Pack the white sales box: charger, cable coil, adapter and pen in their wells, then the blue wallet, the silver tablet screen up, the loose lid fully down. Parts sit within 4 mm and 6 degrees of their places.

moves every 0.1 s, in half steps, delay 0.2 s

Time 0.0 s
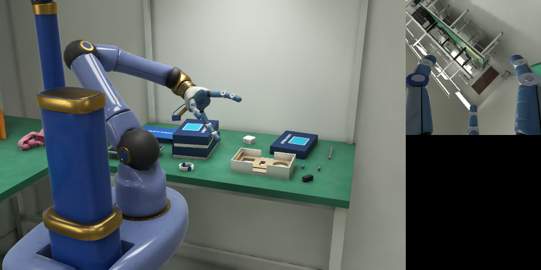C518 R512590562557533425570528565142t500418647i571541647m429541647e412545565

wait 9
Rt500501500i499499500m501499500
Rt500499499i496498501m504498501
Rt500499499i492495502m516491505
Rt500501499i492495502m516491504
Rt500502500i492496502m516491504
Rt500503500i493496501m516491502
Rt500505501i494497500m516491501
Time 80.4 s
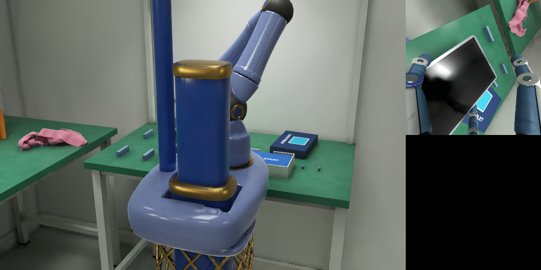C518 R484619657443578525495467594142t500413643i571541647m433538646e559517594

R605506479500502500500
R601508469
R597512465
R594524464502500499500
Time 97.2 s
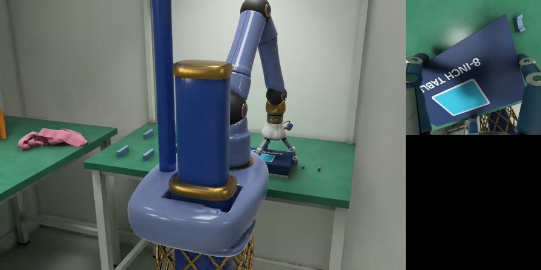C518 R566654632498600498519498402142t500409641i574542643m420546639e542517610

Rt498511505
Rt498508504m510490506
Rt499503501m503496502
Rt500500499i501500500m499500500
Rt500499499i501501500m499500499
Rt500498499i502501500m499500499
Rt500498498i503502499m498500498
Rt500494496i505503498m494503496
Rt500489491i510506493m488507492
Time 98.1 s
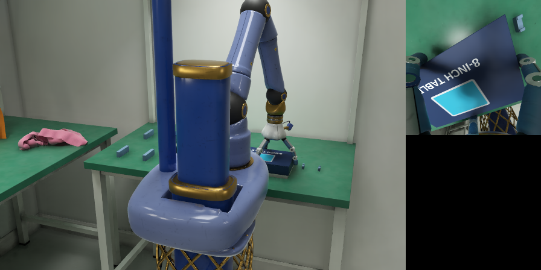C518 R566654632498600498518498402142t500407639i576543643m418548638e542517610

Rt500491494i512507491m490506494
Rt500496498i508505493m496503497
Rt500501502m502499501
Rt500502502m504498503
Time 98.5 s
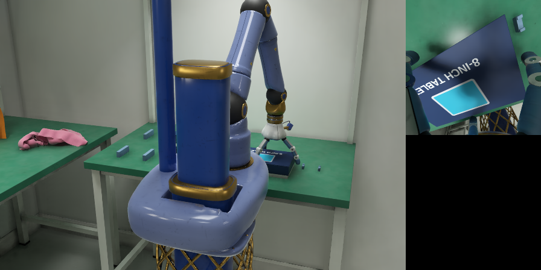C518 R566654632498600498518498402142t500398632i585548637m408553631e542517610

Rm504498502
hold
hold
R500478500
R500454500
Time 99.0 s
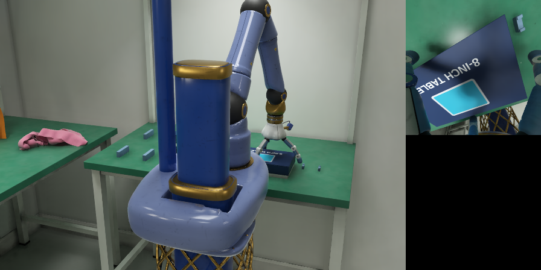C518 R566654632498600498518498402142t500399633i589551634m412551634e542517610

R500434500m499500500
R501424502503500498500
R505426506513500490500
R509436511522500486500
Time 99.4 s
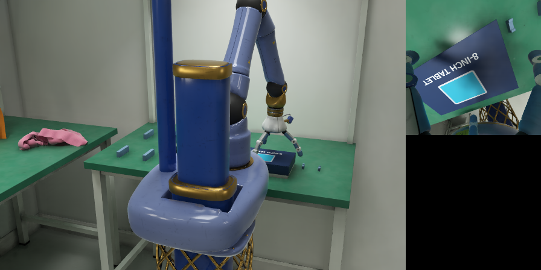C518 R566645632498600499519499402142t500399633i589551633m412551634e537512603

R511450514526500482500
R511462514528500481500
R510466515528500481500
R510468515528500481500
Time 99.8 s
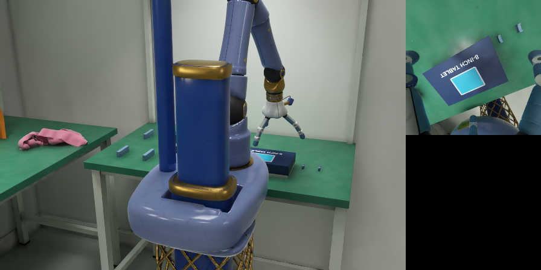C518 R568630635509599513519512402142t500399633i589551633m411551634e529504588

R510472515526500482500
R510476513522500486500
R506486508513500490500
hold
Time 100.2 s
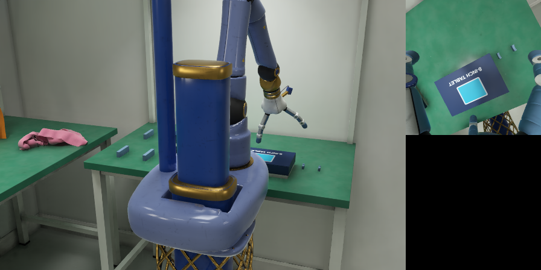C518 R570623639523591534522529407142t500399633i589551633m411551634e526501577

hold
hold
hold
hold
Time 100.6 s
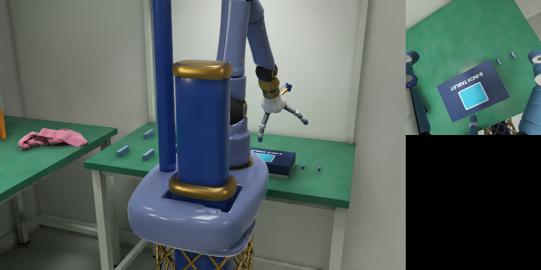C518 R571621640527588539523533409142t500399633i589551633m411551634e525501575

hold
hold
hold
hold
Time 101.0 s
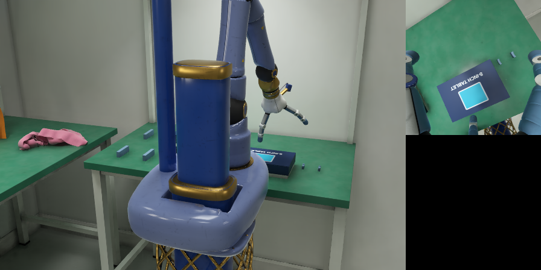C518 R571621640527588539523533409142t500399633i589551633m411551634e525501575

hold
hold
hold
hold
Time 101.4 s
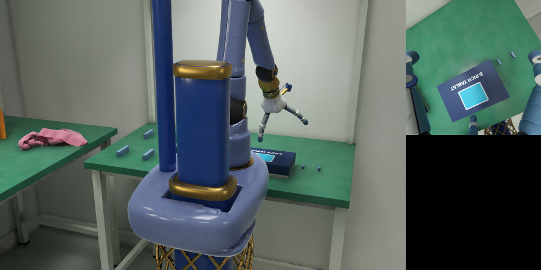C518 R571621640527588539523533409142t500399633i589551633m411551634e525501575

done
